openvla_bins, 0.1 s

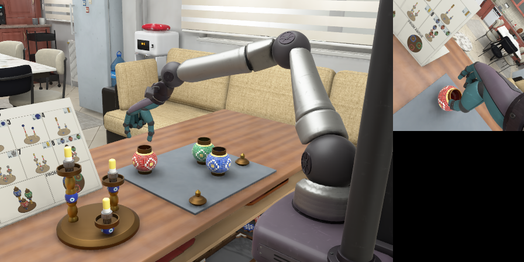R -185 16 1276, -3 95 32, -93 -14 35, 39, tips 15 10 124, 15 84 125, 6 43 74, -10 40 66, -21 39 60. Base. Camera 566, 2 -95 -31

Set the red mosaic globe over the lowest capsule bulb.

129 131 132 128 128 128 102 128 128 128 128 128 128 128 128 128 128 128 128 128 128 128 128 128 128
